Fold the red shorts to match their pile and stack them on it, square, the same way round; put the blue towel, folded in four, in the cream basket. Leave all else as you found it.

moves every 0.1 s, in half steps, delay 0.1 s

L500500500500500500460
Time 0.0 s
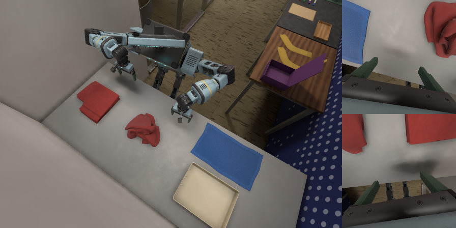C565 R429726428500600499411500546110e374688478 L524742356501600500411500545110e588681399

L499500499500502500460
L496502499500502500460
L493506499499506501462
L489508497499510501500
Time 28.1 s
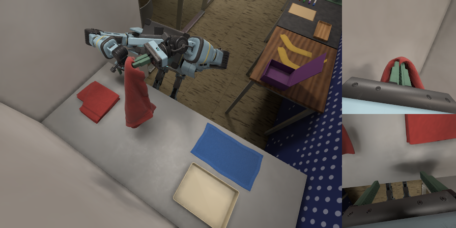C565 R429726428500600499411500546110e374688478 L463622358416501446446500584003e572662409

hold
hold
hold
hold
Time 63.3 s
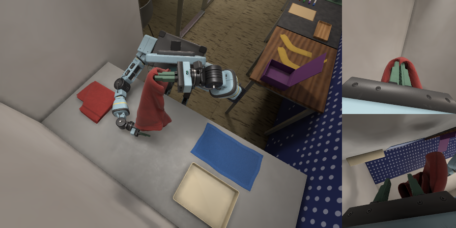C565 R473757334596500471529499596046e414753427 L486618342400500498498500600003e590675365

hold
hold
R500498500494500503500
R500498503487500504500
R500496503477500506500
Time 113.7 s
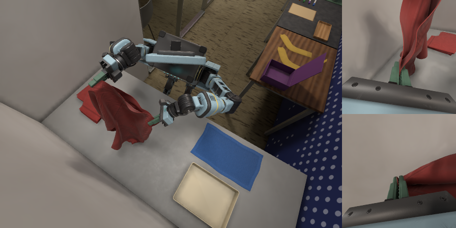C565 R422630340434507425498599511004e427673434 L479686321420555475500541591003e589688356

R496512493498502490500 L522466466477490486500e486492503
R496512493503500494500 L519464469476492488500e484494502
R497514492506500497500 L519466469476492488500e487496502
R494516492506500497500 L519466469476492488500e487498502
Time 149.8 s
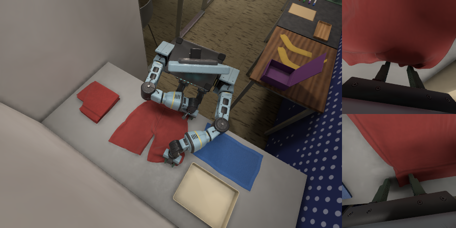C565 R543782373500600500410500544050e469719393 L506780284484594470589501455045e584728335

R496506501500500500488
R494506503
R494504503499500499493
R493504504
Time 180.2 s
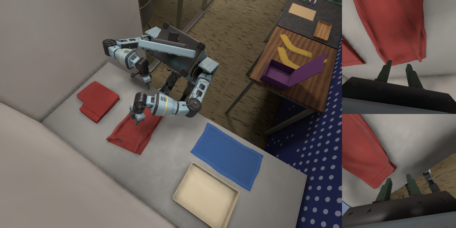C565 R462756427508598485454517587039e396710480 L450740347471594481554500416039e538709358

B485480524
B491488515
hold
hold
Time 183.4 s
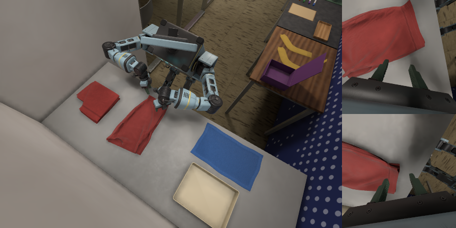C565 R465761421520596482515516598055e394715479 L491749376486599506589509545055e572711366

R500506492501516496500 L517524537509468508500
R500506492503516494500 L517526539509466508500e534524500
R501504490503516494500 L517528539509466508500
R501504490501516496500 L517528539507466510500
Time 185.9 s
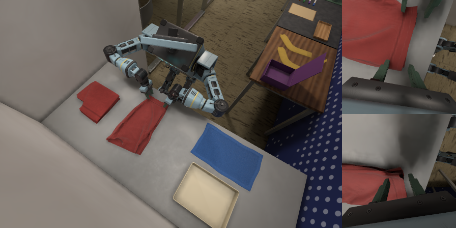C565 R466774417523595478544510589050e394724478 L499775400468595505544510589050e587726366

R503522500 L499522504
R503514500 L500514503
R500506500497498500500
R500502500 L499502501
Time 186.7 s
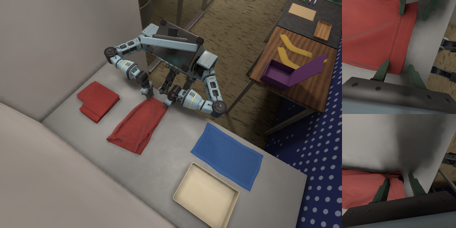C565 R467780417523595477544511589050e394727477 L498780401468595505544510589050e586729366

R500502500 L500502500
R500504500 L499504499
R501506499 L497506500
R501506499 L497506500
R501506499 L499506501
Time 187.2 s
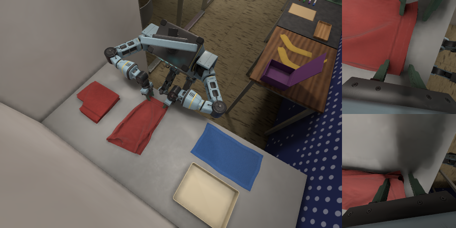C565 R467780416523595477544511589050e394727477 L498781401468595505544510589050e585729366

R501506499 L499506501
R501506499
R501506499500500500494 L499504499500500500494
R500506497 L497504497
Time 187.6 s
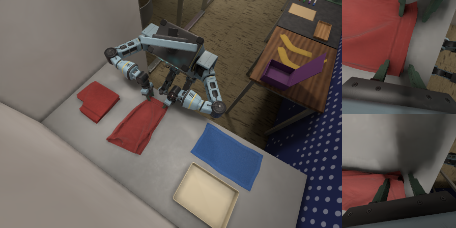C565 R467781416523594477544511589050e395728477 L498782401468595505544510589050e585730366

R499506496500500500495 L499502496500500500489
R499504496501500499495 L499502496
R497504497503500500495 L497502494500500500494
R499506496503500500495 L496504496
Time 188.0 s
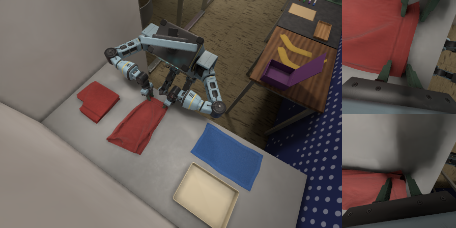C565 R467781415523594477544511589037e395728477 L497782400468595505544510589033e585730366

R499506496500500500495 L496504496500500500493
R497506497500500500495 L496506496
R497506497501500499495 L497506494501500499494
R497506494503500500495 L497504494
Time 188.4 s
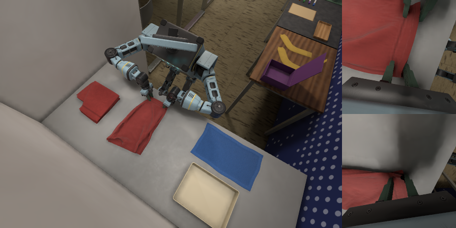C565 R466781414523594477544512589028e395728476 L497782399468595504544511589020e585730366

R497506494503500500495 L499506496500500500494
R497506494500500500495 L497506494500500500500
R497508494500500500495 L497506494501500499493
R496508493500500500495 L496506490501500499493
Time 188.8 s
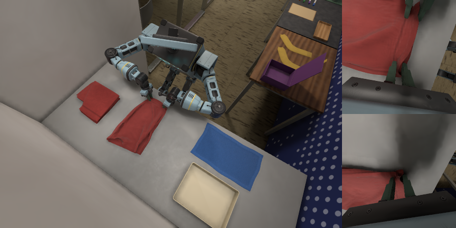C565 R466781413523594477544511589019e395728476 L496782399468595505544511589012e585730366

R494506492503500500495 L496506490500500500494
L497506492500500500494
R496508496500500500495
R499508499500500500500 L500506497
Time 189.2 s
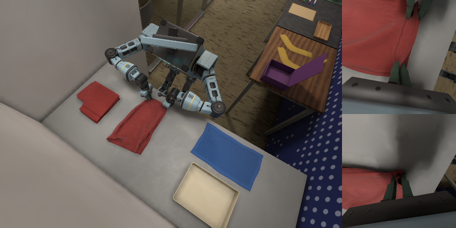C565 R465781412524594477544511589012e395728476 L495782397467594505544510589004e584730366

R497508500501500501497
L500506497500500497490
R497508500501500501497
L500506497500500500500
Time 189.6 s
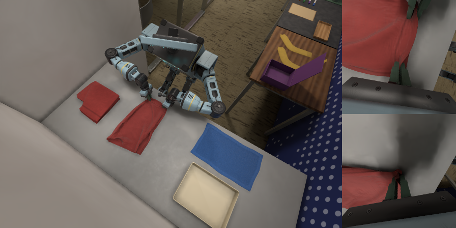C565 R465780412523594477544511589006e395728476 L495782397468595505544510589004e584730366

R497510500503500500497
hold
hold
hold
R497504500 L500500497
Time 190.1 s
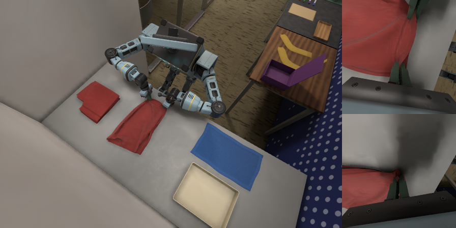C565 R465780412524594477544511589004e395728476 L495782397467594505544510589004e585730366

R497498500501500501504 L499492496
R494486497 L498480493
R496474496 L498470493
R496468493 L498464493
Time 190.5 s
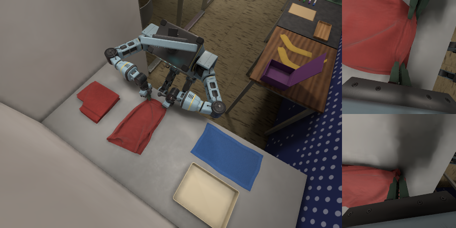C565 R465778411523595477544511589004e395727476 L495779396468594505544510589004e584729366

R496468493 L498462493
R494468494 L498462493
R494468494 L497464494
R497474494 L497472494
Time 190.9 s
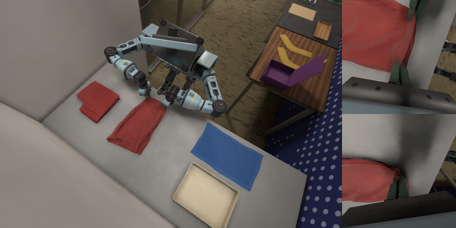C565 R464771410523595477544511589004e395724475 L495771395468594505544510589004e584726366

R499484496 L500482497
R499494499
hold
L500500500
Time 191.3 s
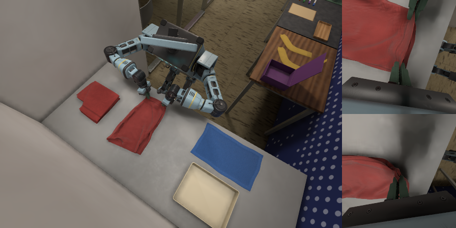C565 R464768409523595477544511589004e396722475 L494768394468594505544510589004e584724366

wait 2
R499494499 L500496497
R497490497499500501500 L499490496497500500500
R497484494496500501500 L497482494
R496478493494500503500 L496478493496500501500
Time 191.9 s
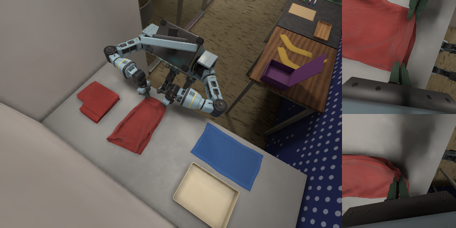C565 R463767409523594477543511589004e396721475 L494767394468594504544511589004e584724366

R494470489494500503500 L496472490494500503500
R493464487494500503500 L496464487493500504500e501476501
R490458485493500504500 L493456485492500503500
R488450480492500506500e506468497 L490450482490500504500
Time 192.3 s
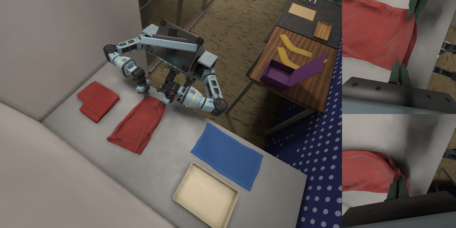C565 R462760407521594473543516589004e396718475 L493760391465594500544516589004e583720366

R487442476489500506500e506460500 L488442478489500506500
R487436473487502507500e506462500 L487436473487498507500
R486432472487502507500 L486430472486498506500
R484430468487500507500 L485428469486500506500
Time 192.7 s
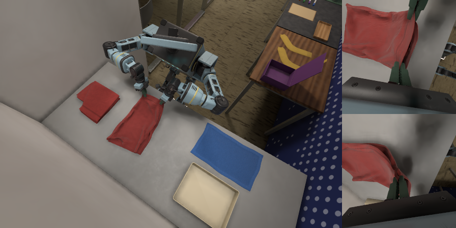C565 R460747401517592465543525587004e397711475 L490747386462592492542525587004e582714366

R483428466485500507500 L484428468485500507500
R483430466485500507500 L483428466485500507500
R481430465483500509500 L484428465485500507500
R481430462483500509500 L483430463483500509500
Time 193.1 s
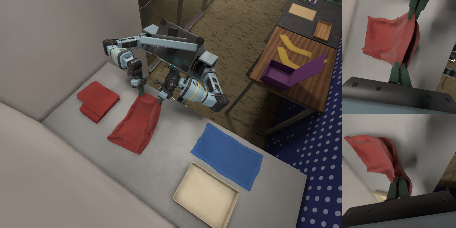C565 R456732394513589455541536584004e399704474 L486732379458589483541536584004e580708367

R481430459483500509500 L481430462482500510500e494466509
R480430458483500509500e517466497 L480430461483500509500e490468507
R480430458483500509500 L480428461483500509500e487472507
R480430458483500509500 L481428459483500509500
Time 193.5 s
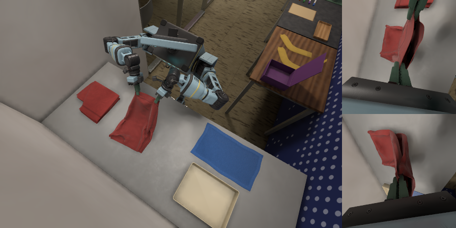C565 R452717386507583445538549578004e402698473 L482717371452583472539548579004e578701368

R478434456483500509500 L480432458482500510500
R478432456480502509500 L478432459482500510500
R480432458480502509500 L480430458483498509500
R478430459483500509500 L480430458483500509500
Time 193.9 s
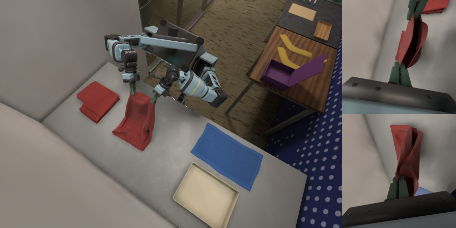C565 R447702376502576435536560571004e406692471 L478702361447576462535560572004e574696370

R480430458483500509500 L478430459483500509500
R478430456483500509500 L480430461483500509500e485470513
R480430458483500509500 L480430461483500509500
R478430459483500509500 L481430459482500510500
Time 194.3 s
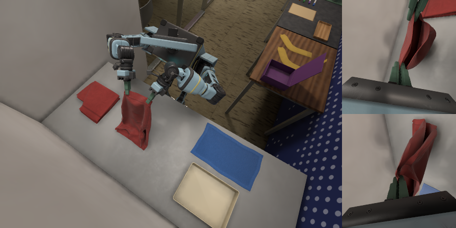C565 R443687367498568426531570564004e412688468 L473687352443568454532570564004e570691372

R478430459483500509500 L481430459482500510500
R480432458483500509500 L480430461483500509500
R481434459483502509500 L480434461485498507500
R481438462483502509500 L483438463485498507500
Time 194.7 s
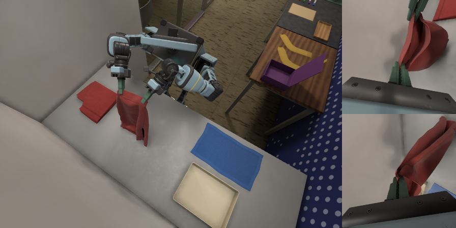C565 R439673359495559419527579555004e419683464 L469673343439559446527579555004e565686374

R483442466485500507500 L484442468485500507500
R485448469486500506500 L486448472487500507500
R487456473489500506500 L487456476489500506500
R488462478490500504500 L490464479490500504500e477498506
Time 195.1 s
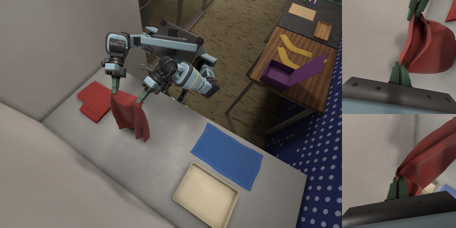C565 R435661352492550414523585547004e428680461 L466661336437551441523585548004e559682377

R491468483492502503500 L493470482492500506500
R493476487494502503500 L493478487
R496482490494500503500 L496482490494500503500
R497488494 L497488494
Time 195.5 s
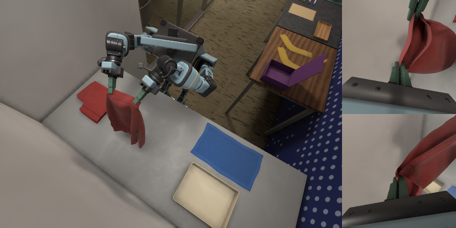C565 R433655348491546412521588543004e435677458 L464655333436546439521587544004e555681378

R497494497 L497494497
L500496500
R500498500
hold
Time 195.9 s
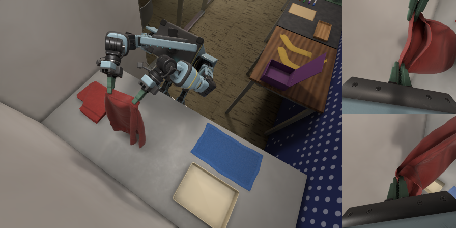C565 R433654348491545411521588542004e437677457 L464654332436545438521588543004e554681379

hold
hold
hold
hold
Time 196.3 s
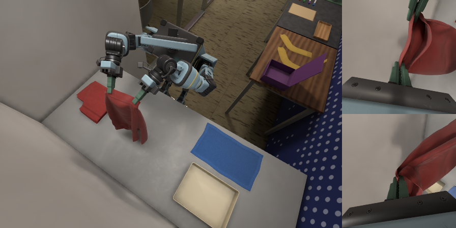C565 R433654348491545411521588542004e438677457 L464654332436545438521588543004e554681379

hold
hold
hold
hold
